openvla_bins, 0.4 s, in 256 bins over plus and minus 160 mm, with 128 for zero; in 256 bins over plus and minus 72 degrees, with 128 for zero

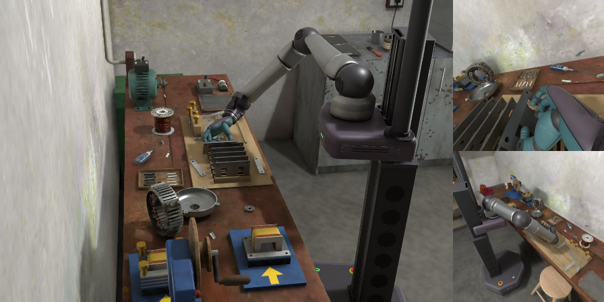R -27 -13 2038, 13 87 -47, -99 7 -14, 27, tips 16 18 107, 16 76 108, 6 43 74, -10 40 66, -22 39 59. Base. Camera 994, 2 -89 -46

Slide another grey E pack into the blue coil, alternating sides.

128 131 127 128 128 128 67 128 130 128 128 126 128 128 128 128 128 128 128 128 128 128 128 128 128
